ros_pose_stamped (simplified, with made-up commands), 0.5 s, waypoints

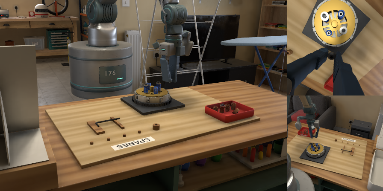R 558 83 132, 2 0 -100, -31 95 0, 20. Base. Camera 1462 -563 431, -82 47 -32, 49 87 1
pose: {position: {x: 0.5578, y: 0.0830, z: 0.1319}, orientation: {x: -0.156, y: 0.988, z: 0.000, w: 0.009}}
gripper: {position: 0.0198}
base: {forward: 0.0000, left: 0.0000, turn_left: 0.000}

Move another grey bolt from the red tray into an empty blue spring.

pose: {position: {x: 0.5245, y: 0.0416, z: 0.1320}, orientation: {x: -0.002, y: 1.000, z: -0.003, w: 0.002}}
gripper: {position: 0.0171}
base: {forward: 0.0003, left: 0.0001, turn_left: 0.001}
